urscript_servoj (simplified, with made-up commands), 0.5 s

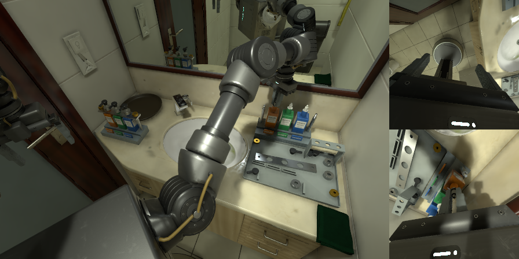R joints 141 50 99 54 63 54 71, 274 -828 173, 0 0 -100, 100 -10 0, 11. L joints 155 -3 -114 97 -49 61 -161, 386 -22 343, 0 0 -100, 0 -100 0, 110. Torso joints 612. Base. Camera -101 -212 690, 62 -33 -71, -54 -84 -9
right: servoj([2.4548, 0.8733, 1.7333, 0.9447, 1.0997, 0.9398, 1.2306])
right: rq_move(230)
left: servoj([2.7140, -0.0490, -1.9921, 1.6884, -0.8525, 1.0715, -2.8115])
left: rq_move(0)
set_torso([0.612])
set_base([0.000, 0.000, 0.0000])

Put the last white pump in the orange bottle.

right: rq_move(151)
set_base([0.000, 0.000, 0.0001])
